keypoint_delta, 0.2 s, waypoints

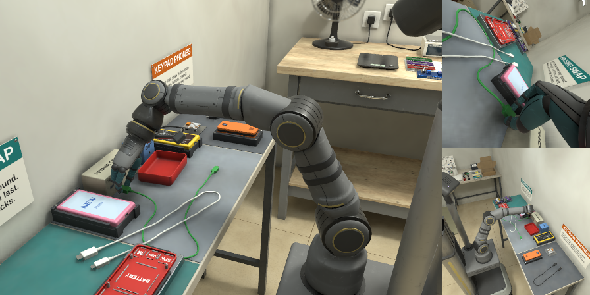R -219 491 748, -25 97 6, -44 -6 -90, 7, tips 12 23 104, 14 48 104, 6 37 53. Base. Camera 1377, 0 46 89, 100 0 0

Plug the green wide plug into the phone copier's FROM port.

R500500498496500497502501510t502510498i502492497m500500500 B500500500
